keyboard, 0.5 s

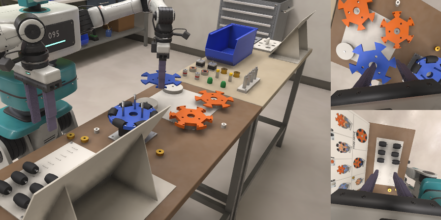R -306 468 749, 0 100 0, -84 0 55, 55. L 13 513 1176, 0 100 1, 1 1 -100, 75. Base. Camera 1520, 3 48 88, 100 -6 0

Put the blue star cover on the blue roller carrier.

L> a38 r42 s95 e1 x8
